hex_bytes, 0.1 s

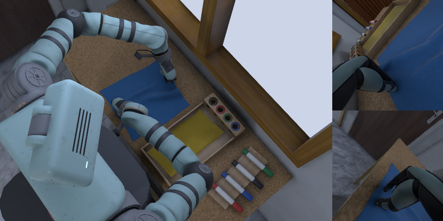R -166 1339 462, 0 100 0, -57 0 82, 10, tips 12 23 105, 12 55 106, 6 37 62. L 9 1339 585, 0 100 0, -57 0 82, 0, tips 13 -32 106, 15 -39 104, 6 -38 53. Base. Camera 1352, 0 94 33, 100 0 0

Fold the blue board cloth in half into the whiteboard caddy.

800800800800800800FF680D8537E581A7B87D88008007F3800800800800800800FFF800800800800800800800800800800800800
